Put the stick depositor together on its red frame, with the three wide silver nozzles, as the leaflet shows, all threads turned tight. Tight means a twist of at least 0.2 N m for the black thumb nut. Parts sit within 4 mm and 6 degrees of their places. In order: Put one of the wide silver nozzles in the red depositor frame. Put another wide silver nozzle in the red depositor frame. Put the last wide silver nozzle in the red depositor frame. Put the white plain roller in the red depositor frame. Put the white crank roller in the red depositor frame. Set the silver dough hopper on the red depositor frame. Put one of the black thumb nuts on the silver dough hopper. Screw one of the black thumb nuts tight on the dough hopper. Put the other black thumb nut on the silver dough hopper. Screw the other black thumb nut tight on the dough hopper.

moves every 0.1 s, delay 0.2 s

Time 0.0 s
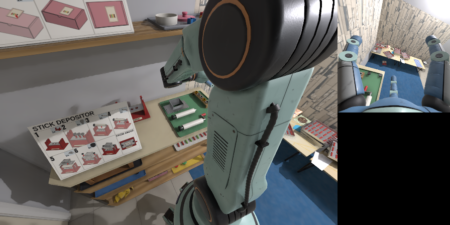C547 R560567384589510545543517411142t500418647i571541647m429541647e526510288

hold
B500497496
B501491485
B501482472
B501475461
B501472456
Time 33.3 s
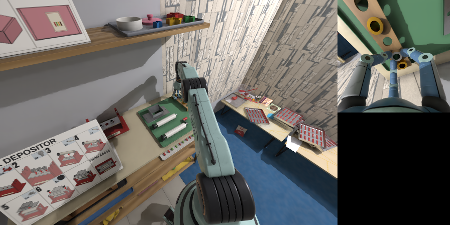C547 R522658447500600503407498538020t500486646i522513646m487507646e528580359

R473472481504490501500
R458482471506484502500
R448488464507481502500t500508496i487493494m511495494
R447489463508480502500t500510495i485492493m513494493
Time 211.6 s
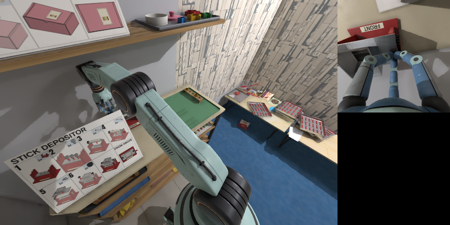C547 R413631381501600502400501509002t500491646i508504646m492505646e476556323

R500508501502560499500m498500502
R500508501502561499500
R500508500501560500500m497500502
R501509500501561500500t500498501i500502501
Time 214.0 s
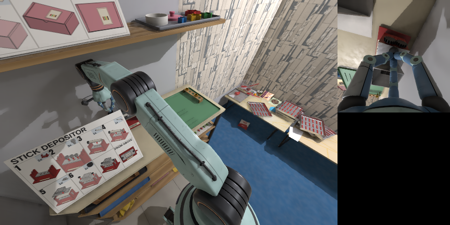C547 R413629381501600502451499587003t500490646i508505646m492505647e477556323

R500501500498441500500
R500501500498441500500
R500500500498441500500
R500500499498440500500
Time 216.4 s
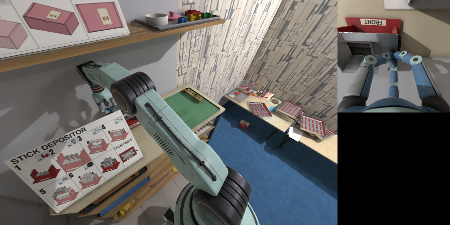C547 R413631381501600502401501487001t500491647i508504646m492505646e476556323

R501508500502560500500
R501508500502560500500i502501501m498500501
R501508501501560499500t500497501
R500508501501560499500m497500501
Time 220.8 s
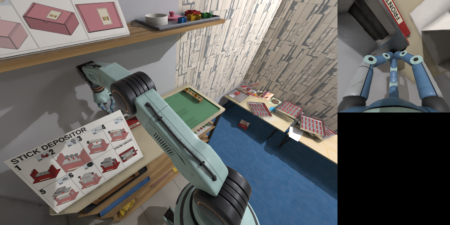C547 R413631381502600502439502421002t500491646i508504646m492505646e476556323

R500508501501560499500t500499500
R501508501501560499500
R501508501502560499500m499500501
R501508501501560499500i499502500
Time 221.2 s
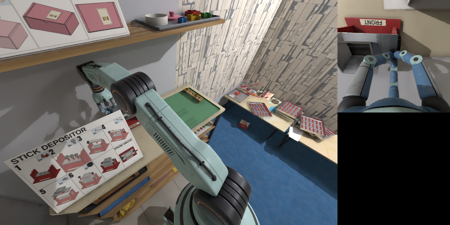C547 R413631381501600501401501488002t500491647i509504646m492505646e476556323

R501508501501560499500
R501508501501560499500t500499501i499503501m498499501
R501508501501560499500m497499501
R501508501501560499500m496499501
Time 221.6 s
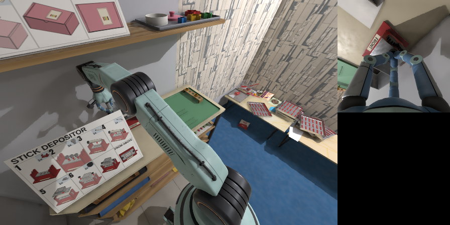C547 R413631381501600502436500577002t500490646i509503646m494505646e476556323

R501508501502560499500t500499501
R501508501502559499500i499503501
R501508501501559500500m497500501
R501507501501556500500i499504501
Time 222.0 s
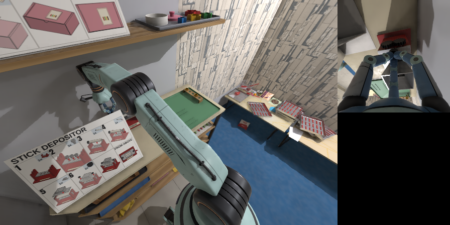C547 R413631381501600502521498598002t500491646i509504646m492504646e476557323

R502501501501536499500t500498501
R501496500500509498500i499504501
R501495500499477499500m500500501
R500497500499453500500t500501500i501498500m502500500
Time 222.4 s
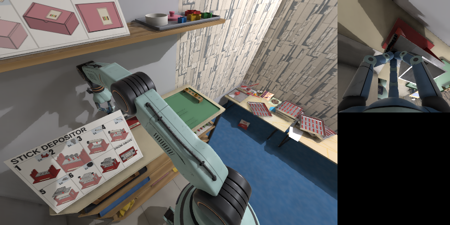C547 R413631381501600501580498561002t500491646i508505646m491504647e476556323

R500499500499444500500m502500499
R500500500498441500500i501497499
R500500500498441500500
R500501500498441500500
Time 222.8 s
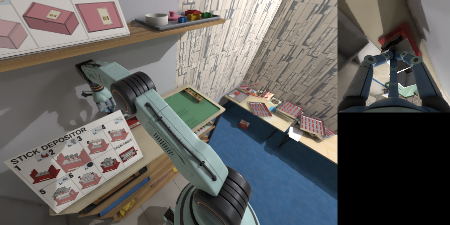C547 R413630381502600502547498588004t500490647i508507647m490504648e477556323

R500500500498441500500
R500500500498441500500
R500500500498440500500
R500500500498441500500
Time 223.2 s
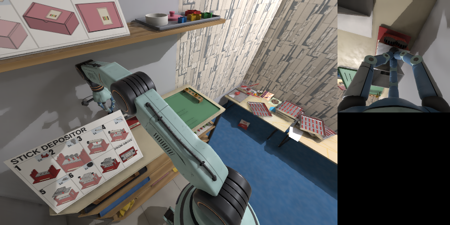C547 R413630381502600501451500587003t500491647i508505646m492504646e477556323

R500501500498441500500
R500501500499441500500
R500500500499441500500
R500500500498441500500
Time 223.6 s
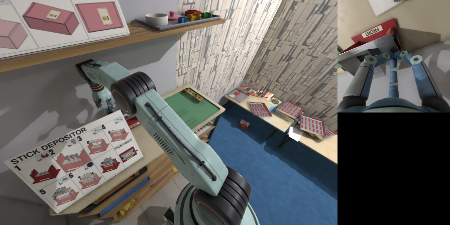C547 R413630381502600501401502516003t500491647i508505646m492504646e477556323

R500500500498440500500
R500500500498441500500
R500500500499441500500
R500501500499440500500
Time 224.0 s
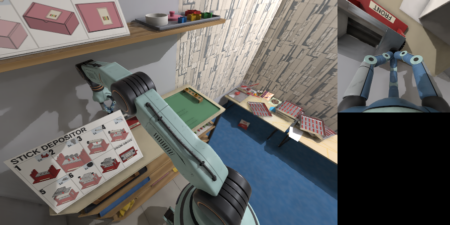C547 R413630381502600501426502432003t500491647i508505646m492504646e477556323

R500500500498440500500
R500501500498446500500
R500507500499466500500
R500512500500492500500
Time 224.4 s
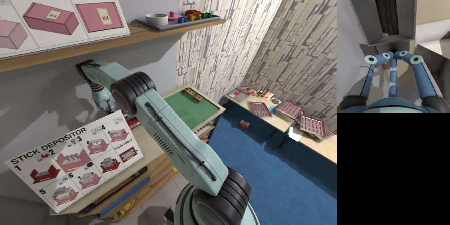C547 R413630381502600501507501400003t500491647i508505646m492504646e477556323

R500509500501523500500
R501508499501548499500
R501508499501558499500t500498501
R501508499501560500500
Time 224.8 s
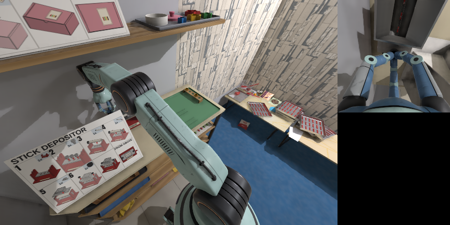C547 R413631381501600502530501405002t500492646i508505646m492505646e476556323

R500508500501560500500i500500501m499500501
R500508500501561499500t500498501
R500508500501561499500
R500508500501560500500t500498501i500501501
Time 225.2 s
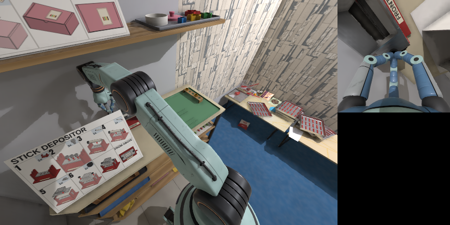C547 R413631381501600502449503414002t500492646i508504646m492505646e476556323

R500508500501561500500t500498501
R500508501501560500500m499501502
R500508501501561500500t500497501
R501508501501561500500
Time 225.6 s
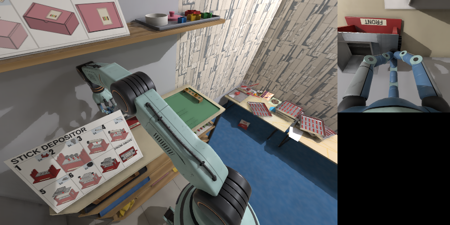C547 R413631381501600502400501498002t500491646i508504646m492504646e476556323

R501508500501561499500i499503502
R500508500501560499500m497502502
R500508500501561499500
R501508501501561500500i500504501m497502501
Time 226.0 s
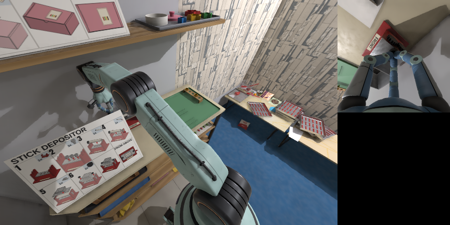C547 R413631381501600502436499577002t500490646i509503646m493504647e476556323

R501509501501560500500t500499501
R501509501501560499500m497502501
R501508501501560499500i501505501
R501508501501556499500m497501501
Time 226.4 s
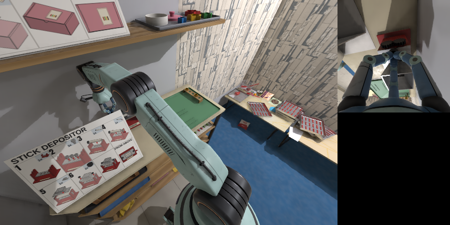C547 R413631381501600502520498598002t500490646i508503646m493505647e476556323

R502508501501536499500
Rm496500501
hold
hold
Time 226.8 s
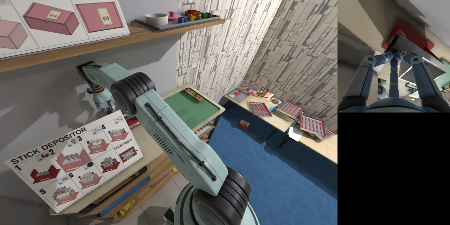C547 R413631381501600501579499561002t500491646i508505646m492505647e476556323

R501502501
R501496501500497499500m498500501
R501496500499476499500i501500501m501500500
R501497500499454499500t500501500i500498500m502500500
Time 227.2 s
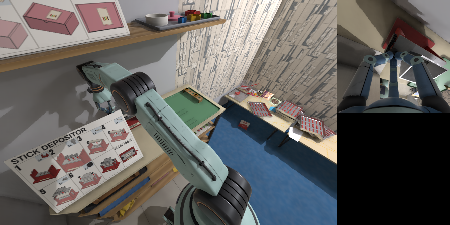C547 R413631381501600501582498557005t500490647i508507647m490505647e476556323

R500500500499444500500t500501499i500497499m503500499
R500500500498440500500
R500500500498440500500t500501499
R500500500498441500500
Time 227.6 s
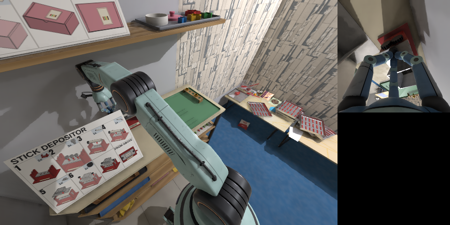C547 R413630381502600502527498596004t500490647i508506647m491505647e477556323

R500500500498442500500
R500501500498441500500
R500501500498441500500
R500500500498441500500
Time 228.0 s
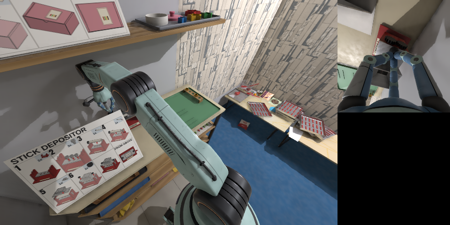C547 R413630381502600501441500581003t500490646i508505646m492505647e477556323

R500500500498441500500
R500500500499440500500
R500500500499440500500
R500500500498441500500
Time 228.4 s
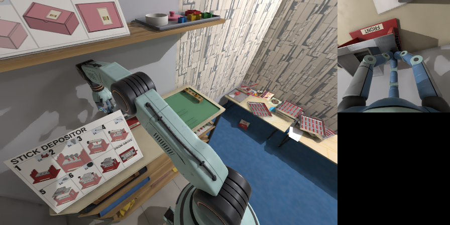C547 R413630381502600501400502504003t500490646i508505646m492505647e477556323

R500501500498441500500
R500501500499442500500
R500500500499442500500
R500500499498440500500
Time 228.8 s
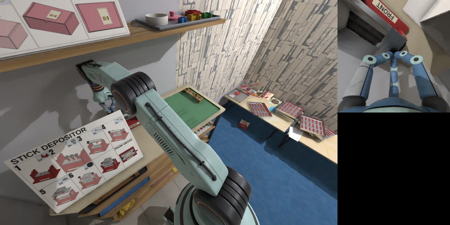C547 R413630381502600501434502425003t500490646i508505646m492505647e477556323

R500500500498440500500
R500501500499445500500
R500507500499465500500
R500511500500492500500
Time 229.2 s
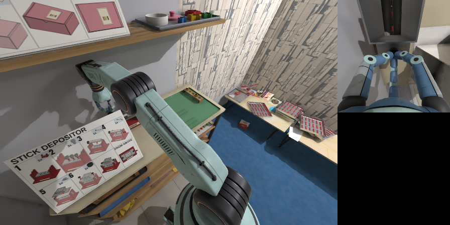C547 R413630381502600501517501401003t500490646i508505646m492505647e477556323

R500509500501523500500
R501508500501548499500m499499501
R501508500501559499500t500499501
R500508500501560500500t500501500i497499499m502498499
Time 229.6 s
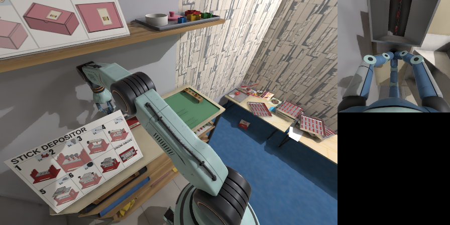C547 R413632381501600502513502401002t500491646i509504646m493505646e476556323

R501508500501560500500t500504498i493497497m506496497
R501508501501561499500m505496497
R500508501501561499500i495497497
R500507501501560499500i495498498
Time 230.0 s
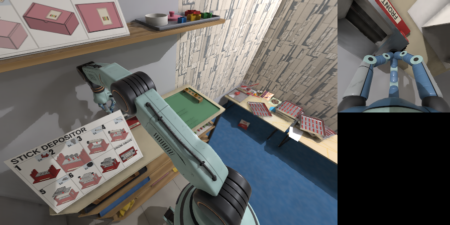C547 R413632381501600502431502428000t500492645i507504645m494504645e476556323

R500507501501560500500
R500507501502561500500t500503498i494497497m505496497
R500507501502561499500t500504498
R500507501501561499500i493497497
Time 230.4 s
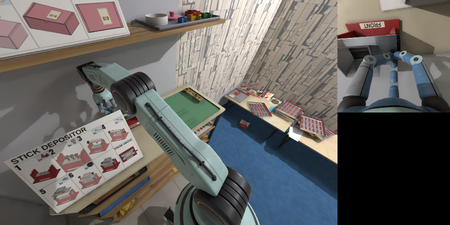C547 R413632381501600502400501509000t500493645i507503645m494504645e476556323

R501507501501560500500t500505498i492496496m506495496
R501507501502560500500i491496496m507495496
R501507501502560499500
R500507501501561499500t500505498
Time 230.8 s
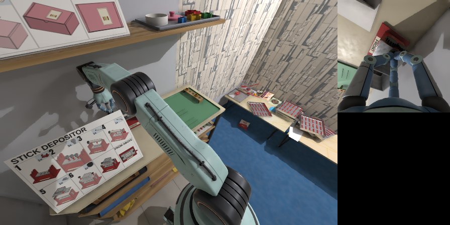C547 R413632381501600502445499583000t500493645i507503645m494504645e476556323

R500507502501561500500i492497496
R500507502502560500500i493497496m506496496
R500507501502560499500t500504498
R500506502502557499500i494497497m506496497
